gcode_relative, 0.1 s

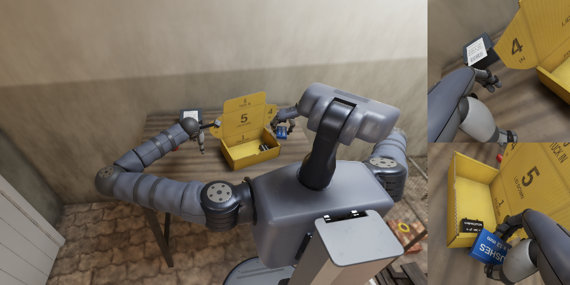R 537 -146 106, 1 5 -100, 36 93 5, 41, tips 15 17 125, 24 73 125, 7 73 125, -10 42 56, -22 42 51. L 508 234 124, 1 -13 -99, -100 3 -1, 76, tips 15 -1 124, 24 -93 125, 6 -93 125, -10 -40 66, -21 -39 60. Base. Camera -278 274 873, 72 -9 -69, -16 -99 -4

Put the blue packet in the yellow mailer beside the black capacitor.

T1 G91 G1 X-3.4 Y19.6 Z-0.2 A0.3 B0.0 C4.0 S26.2
T2 G91 G1 X13.5 Y13.9 Z-0.3 A0.6 B0.0 C-0.4 S76.9
